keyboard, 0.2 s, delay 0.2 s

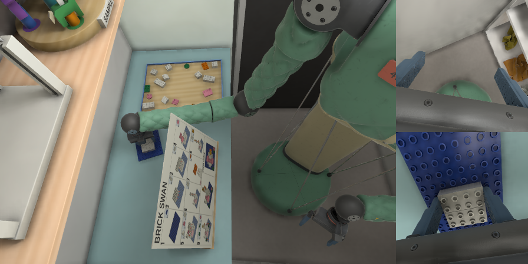R -367 1022 415, -1 100 0, 96 1 27, 62. L 372 1060 -1, -32 86 -39, -78 0 63, 110. Base. Camera 1049, -10 91 41, 99 11 0

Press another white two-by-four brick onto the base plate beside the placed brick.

R> x10
